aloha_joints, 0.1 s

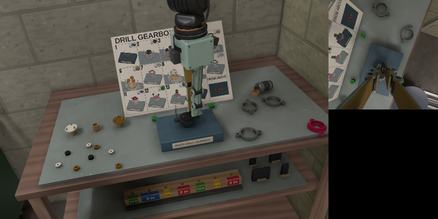R joints 43 46 107 0 28 35, 579 -515 119, 0 0 -100, -98 -19 0, 15. Torso joints 164. Camera -162 -364 637, 82 -6 -56, -15 -98 -11
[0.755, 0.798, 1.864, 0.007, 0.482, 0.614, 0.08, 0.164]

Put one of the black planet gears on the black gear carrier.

[0.755, 0.802, 1.866, 0.005, 0.474, 0.616, 0.05, 0.164]
